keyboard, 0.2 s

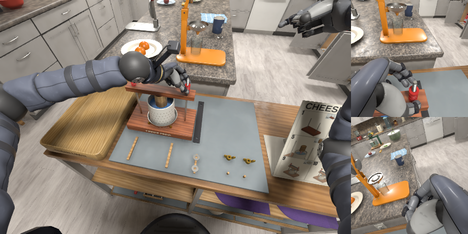R 292 158 450, -67 58 46, 57 0 82, 0, tips 27 49 84, 17 51 125, 6 44 80, -10 41 70, -23 39 66. L 38 349 429, 62 78 -1, -4 2 -100, 33, tips 15 -23 124, 24 -71 125, 6 -72 126, -10 -41 66, -21 -39 59. Base. Head 2 51. Camera 598, 0 77 63, 100 0 0

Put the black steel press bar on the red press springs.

R> thumb 0 -2 0 index 1 -3 0 middle 0 -1 -5 little 0 1 -1
